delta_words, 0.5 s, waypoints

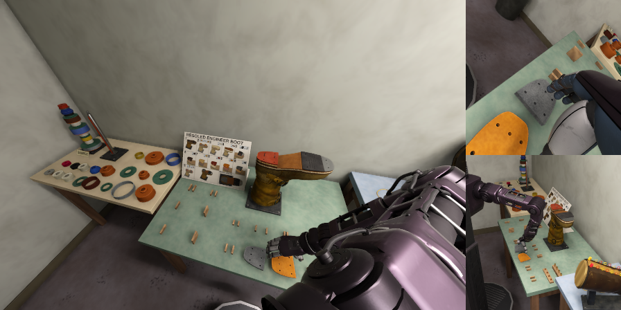R 188 660 188, -1 100 0, -99 -1 11, 81, tips 13 -18 99, 18 96 100, 3 97 101, -11 98 98, -24 95 81. Base. Camera 752, 0 65 76, 100 0 0

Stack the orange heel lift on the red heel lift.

R right 9 down 50 near 9 tipaway 0t500500500i500500500r500501499l500500500
